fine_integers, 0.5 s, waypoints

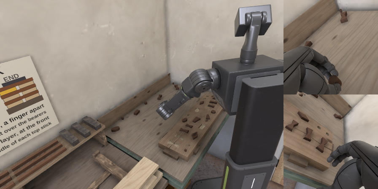R 371 -212 154, 4 2 -100, 86 50 4, 50, tips 13 8 104, 20 70 105, 5 71 106, -9 34 56, -18 33 50. L 503 154 98, 9 -22 -97, -92 -40 1, 12, tips 12 -25 104, 19 -49 105, 5 -50 105, -8 -35 47, -18 -35 43. Base. Camera -684 523 837, 88 -2 -47, -8 -99 -11
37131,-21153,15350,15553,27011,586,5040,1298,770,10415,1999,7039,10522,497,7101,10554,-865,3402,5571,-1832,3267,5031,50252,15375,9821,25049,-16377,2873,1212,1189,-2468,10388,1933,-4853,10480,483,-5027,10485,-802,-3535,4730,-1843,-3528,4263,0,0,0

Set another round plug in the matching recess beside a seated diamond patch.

37128,-21186,15344,15556,27021,610,5044,1274,820,10463,1997,7056,10522,494,7114,10555,-866,3403,5580,-1809,3270,5037,52753,1229,9668,21038,-20795,2388,0,1247,-3475,10093,1843,-4329,10303,477,-4468,10280,-813,-3461,4813,-1819,-3531,4251,4,0,-2
